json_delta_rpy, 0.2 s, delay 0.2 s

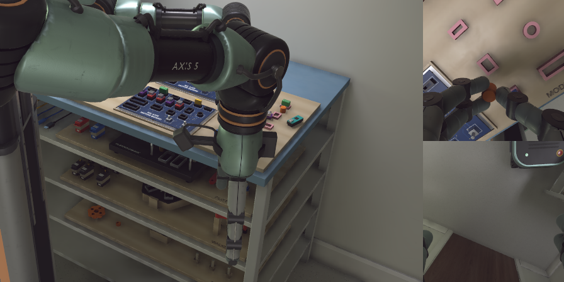R 328 -369 1069, 0 0 -100, 0 100 0, 126, tips 0 -75 146, 12 74 147, -12 74 147. L 355 269 859, 0 2 -100, 31 -95 -2, 4, tips 0 10 145, 12 -12 146, -12 -11 146. Base. Camera 266 -969 1584, 4 83 -55, 100 0 6

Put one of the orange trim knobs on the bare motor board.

{"right": {"position": {"x": -0.3, "y": -0.2, "z": 0.2}}, "left": {"position": {"x": -46.7, "y": 6.9, "z": -2.3}, "rotation": {"roll": 0.5, "pitch": 0.6, "yaw": 14.4}, "grip": 0.00, "thumb": {"thumb_x": 0.0, "thumb_y": 2.3, "thumb_z": 0.4}, "index": {"index_x": 0.0, "index_y": -2.1, "index_z": 1.2}, "middle": {"middle_x": 0.0, "middle_y": -2.1, "middle_z": 0.4}}}
